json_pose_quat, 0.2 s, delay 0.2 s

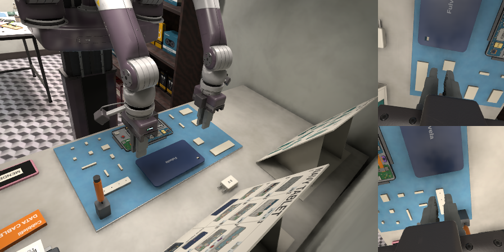R 540 -124 135, 0 0 -100, 100 -1 0, 14. L 541 121 135, 0 0 -100, -100 1 0, 14. Base. Camera 932 -361 578, -55 58 -60, 64 75 14
{"right": {"position": [0.540, -0.124, 0.135], "rotation": [0.001, -0.710, -0.704, 0.001], "gripper": 0.014}, "left": {"position": [0.541, 0.121, 0.135], "rotation": [0.001, -0.703, 0.711, 0.001], "gripper": 0.014}, "base": [0.000, 0.000, 0.000]}

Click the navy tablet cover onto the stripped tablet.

{"right": {"position": [0.540, -0.124, 0.127]}, "left": {"position": [0.540, 0.121, 0.127]}}
